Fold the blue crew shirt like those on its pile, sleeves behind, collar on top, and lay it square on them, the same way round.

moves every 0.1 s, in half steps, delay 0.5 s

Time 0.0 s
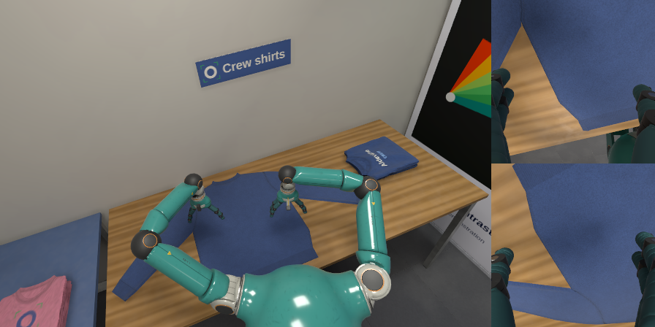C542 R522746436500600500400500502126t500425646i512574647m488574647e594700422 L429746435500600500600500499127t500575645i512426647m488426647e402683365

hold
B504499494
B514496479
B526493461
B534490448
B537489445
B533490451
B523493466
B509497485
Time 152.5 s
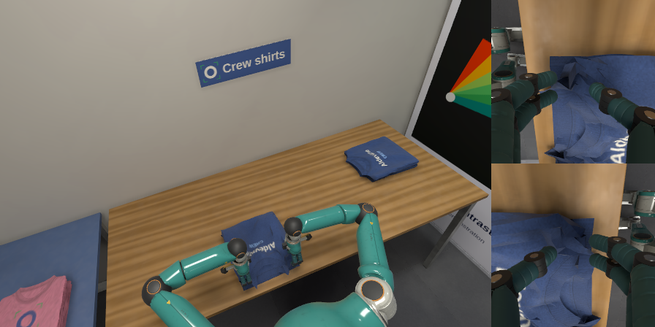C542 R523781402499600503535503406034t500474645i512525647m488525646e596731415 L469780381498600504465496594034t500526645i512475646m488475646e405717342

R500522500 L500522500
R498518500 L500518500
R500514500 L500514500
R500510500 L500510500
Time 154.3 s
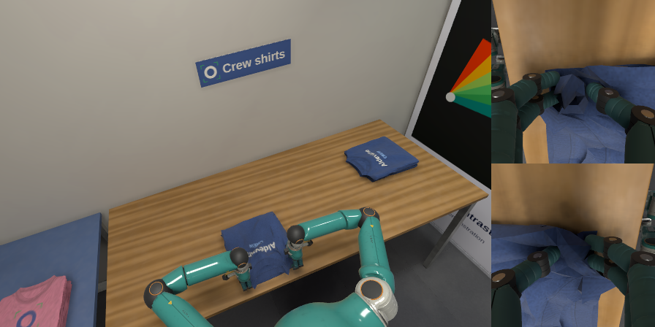C542 R524791403497600508535508407025t500478645i512519646m488521646e598737414 L468791381497600508465491593026t500522645i512479646m488480646e405723342

R499508504t500505500i500496501m500496501 L497506507500500500500t500494500i500506500m500501500
R499508504t500505500i500495500 L497508507t500493499i500506499
R499508504t500500499i500494500m500496501 Lt500493500i500506500
Rt500499500i500493500m500495500 L499508504t500498499i500506499
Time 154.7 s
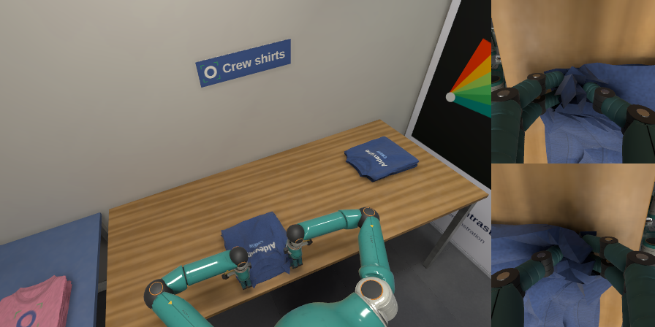C542 R523791404497600508535508407018t500482646i512516646m488518646e598737414 L468791382497600508465491593020t500519646i512483647m488481647e405723342

Rm500494500 L498508502i500506500m500501500e503498504
Ri500493499m500494500e498498502 Li500507500e502496502
Ri500492499m500494500
R499510504t500502500i500497499m500499500 Li500507499
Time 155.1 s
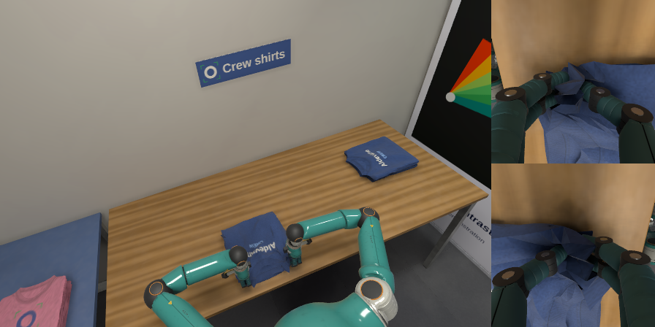C542 R523791405497600508535509407011t500485646i512512647m488516647e598737414 L467791383497600508465491593013t500514646i512488647m488481647e405723342

Rt500514494i500488494m500490495 Lt500492497i500507496m500506498
Rt500526487i500480489m500481491 Lt500480491i500515492m500515495
Rt500533480i500474484m500475486 Lt500470483i500523486m500524490
Rt500531482m500477488 Lt500469481i500524485m500523490
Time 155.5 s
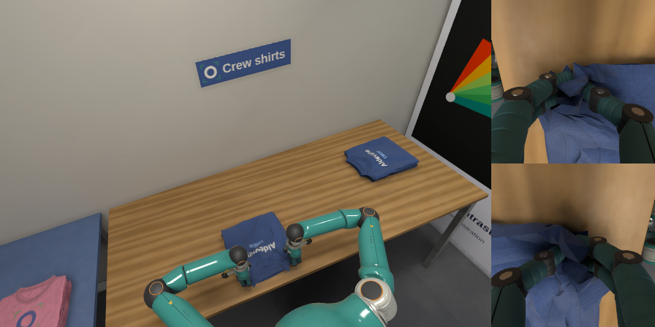C542 R523791405497600508535508407009t500483646i512507648m488511647e598737415 L467791383497600508465491593011t500515646i512493648m488481647e405722342

Rm500479488 Li500525485
hold
hold
hold
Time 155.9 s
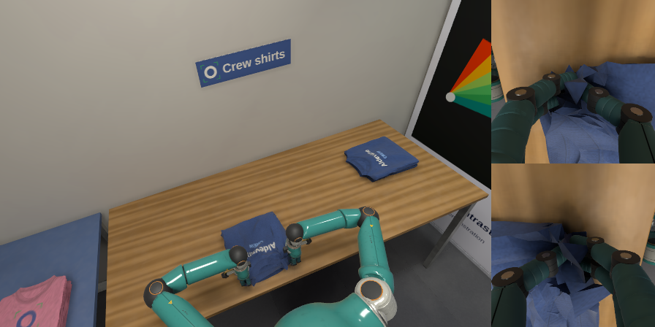C542 R523791405497600508535509407001t500487644i512504647m488507645e598736415 L467792384497600509465491593003t500511645i512496647m488487645e405722342

R500500500 L500498500
R500494500 L500492500
R500484502 L498482500
R501474504502500500500 L498472502
R499466504504500501500 L499466504502500502500i500526485m500516492
R499464504504502501500 L497462505505500503500
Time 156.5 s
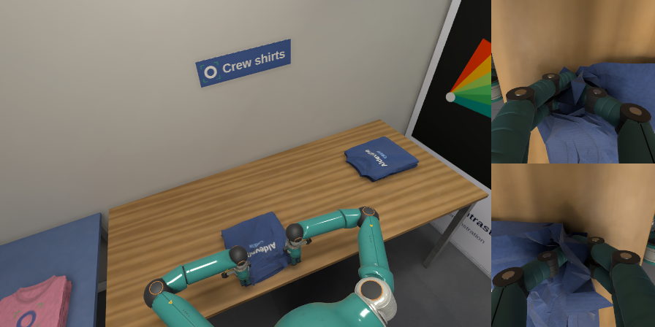C542 R523791405497600508535508407000t500488644i512504647m488506645e598736415 L467791384497600508465491593000t500510644i512496647m488491643e405722343

R499462506507502503500 L497462505507500503500
R497462507507500503500 L497462507509500502500
R497464507507498503500 L497466507507500503500
R499470506506500501500 L495470507505500503500
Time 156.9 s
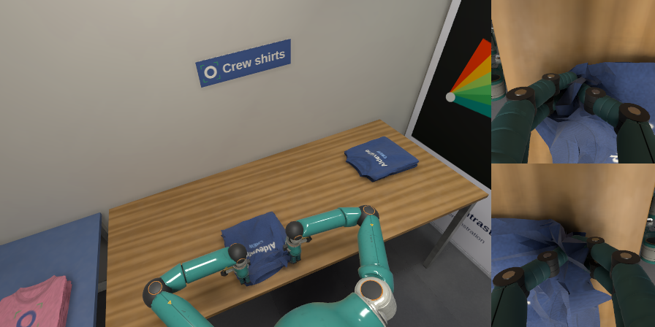C542 R523787406497600509535509407000t500488644i512504647m488506645e598734415 L467787384497600508465491593000t500508643i512496647m488492643e405720342

R499478506504500501500 L497476507504500501500
R499486504502500502500 L499484504
R500492502 L498492502
hold
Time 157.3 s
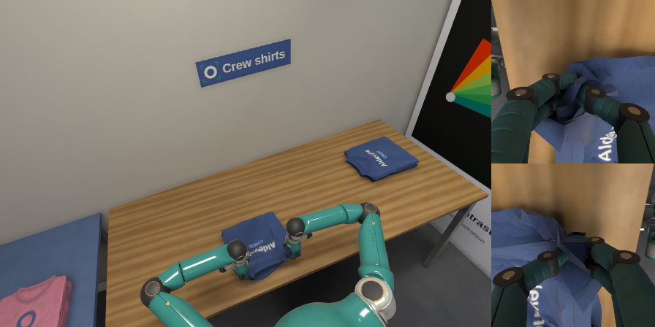C542 R522779407495599513534514407000t500488644i512504647m488506645e598730415 L466779385495599514465485593000t500508643i512496647m488492643e405716341

R500500500
hold
hold
hold
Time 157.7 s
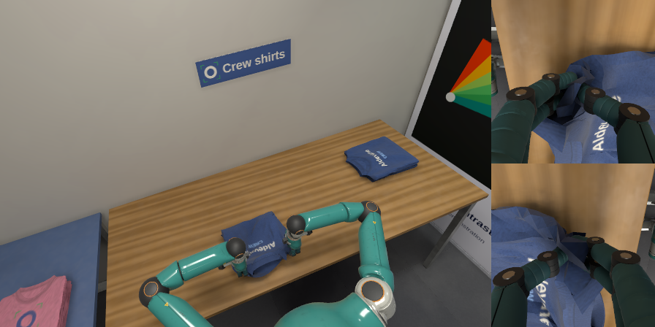C542 R522775408494599516534517408000t500488644i512504647m488506645e598727415 L466774387494599516466483592000t500508643i512496647m488492643e405714340

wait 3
R500494502502500500500 L500494502502500502500
R499486504504500501500 L499484504504500501500
R496476509505500503500 L496474509506500501500
R496468513507500503500 L493468514507500503500e501480494
R495460517509500502500 L493462516507500503500e503474493
R494456520509500502500 L493456518509500502500
R494456522509500504500 L492456520509500504500
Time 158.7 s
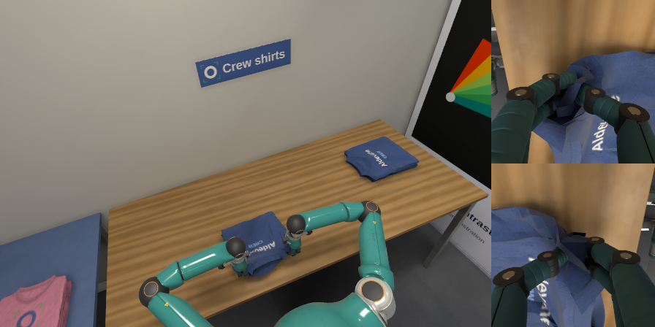C542 R522774408494598516534517408000t500488644i512504647m488506645e598727415 L466774387493598516466482592000t500508643i512496647m488492643e405713340

R492456522509500504500 L490456522509500504500
R492456524509500504500 L491456524509500504500
R492458524511500502500 L491458524511500504500
R493460526511500502500 L491460524511500504500
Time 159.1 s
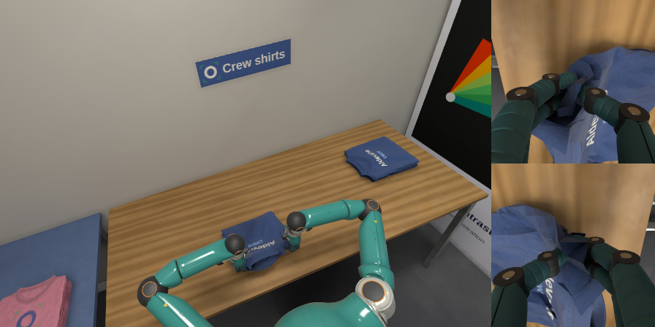C542 R521768411492597521534523409000t500488644i512504647m488506645e597724415 L464767390492597521466477591000t500508643i512496647m488492643e405709339

R491462526509500504500 L489460525509500502500
R491460526509500504500 L489460525509500502500
R491462528509500502500 L491462526509500502500
R489462529509500502500 L489462529509500504500
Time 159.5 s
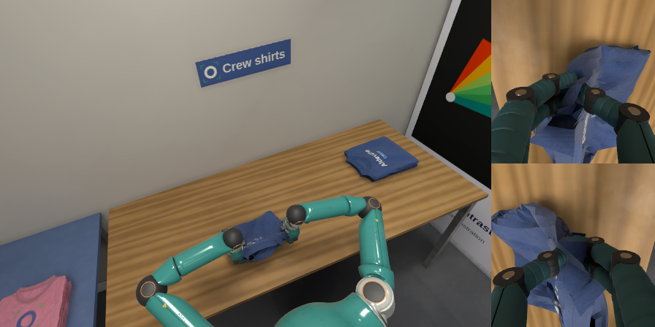C542 R519758416489596527533529410000t500488644i512504647m488506645e597719414 L462758395489596527467471590000t500508643i512496647m488492643e406706338

R489464529509500504500 L487464529509500504500
R488464531509500504500e493482497 L487464529509500502500
R488464531509500504500e493482497 L490464531509500502500
R488464531509500502500e493482497 L488464533509500504500
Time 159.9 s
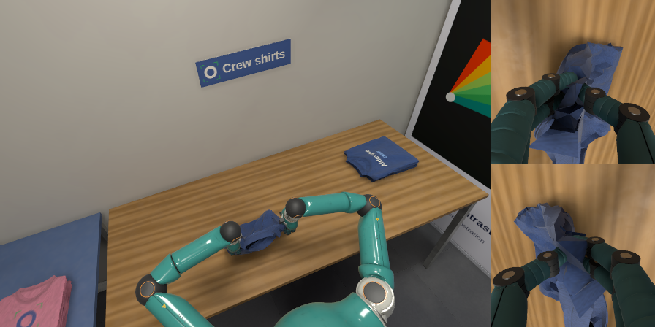C542 R518750422487593534533536413000t500488644i512504647m488506645e596716414 L460749400487593534468464587000t500508643i512496647m488492643e407703338

R488466533509500502500 L486466533509500504500
R487466535509502502500 L486466533509500502500
R487466535509500504500 L489466535509500502500
R488472533509500504500t500529482 L488472533509500502500
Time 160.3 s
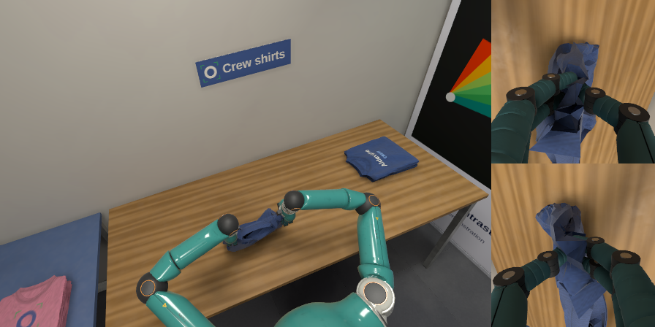C542 R515742429485591539532542415000t500488644i512504647m488506645e594713414 L457741407485591540469458585000t500508643i512496647m488492643e408701338

R491476528509500502500 L489476529507500503500
R492482522506500501500 L492480520505500503500
R495486515504500501500 L494486513504500501500
R498494509 L497494507
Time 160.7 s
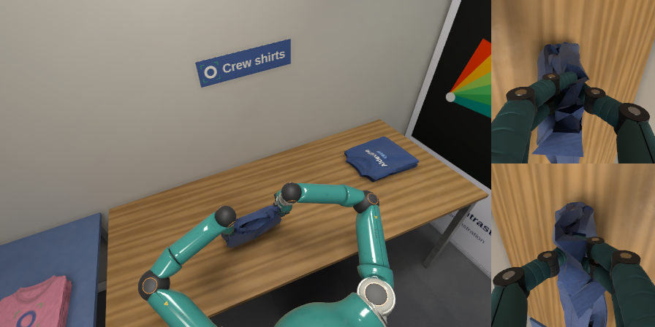C542 R512733437484588545530548418000t500488644i512504647m488506645e591709413 L454733415483587546470451582000t500508643i512496647m488492643e411699340

L498498502
hold
hold
hold
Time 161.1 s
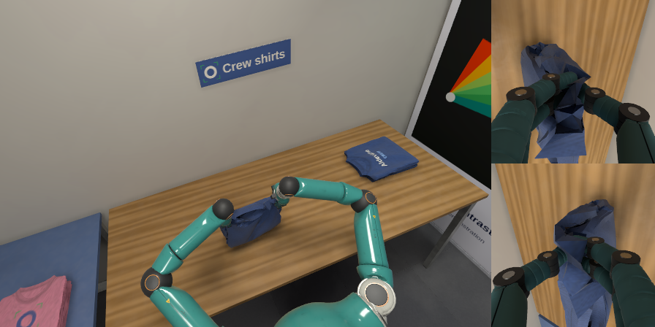C542 R510729442482585549530552420000t500488644i512504647m488506645e589708413 L452728421482585549471448580000t500508643i512496647m488492643e412698342

hold
hold
R502490498 L500492498
R502476498502500502500e496492501 L502476498e502490502
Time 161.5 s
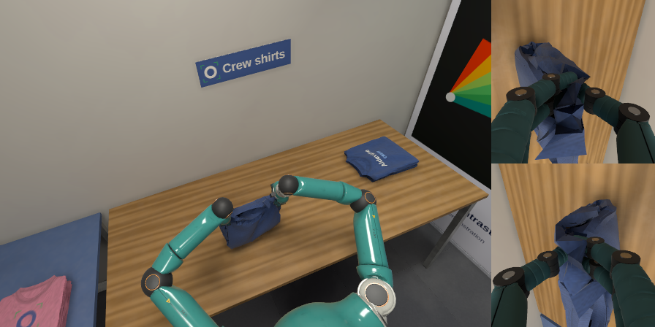C542 R510728443482585550530553420000t500488644i512504647m488506645e589708413 L452728422482585550471447580000t500508643i512496647m488492643e412698342

R502458498e494482499 L502458498502498502500e503480504
R500446498e493466495 L502446498e504470501
R500440498502500500500e492456491 L501440496502500500500e508464500
R502442498e496456489 L502442498e510462498
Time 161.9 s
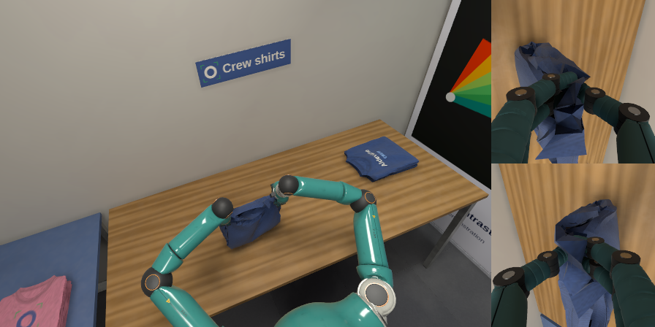C542 R510728443482585550530553420000t500488644i512504647m488506645e589708413 L452728422482585550471447580000t500508643i512496647m488492643e412698342

R501448496e498456488 L500448498e509460494
R502462498e502462487 L500462498e507464493
R500460498502500502500e501460485 L502460498502500502500e508462490
R500456498e503458483 L502456498e510458488
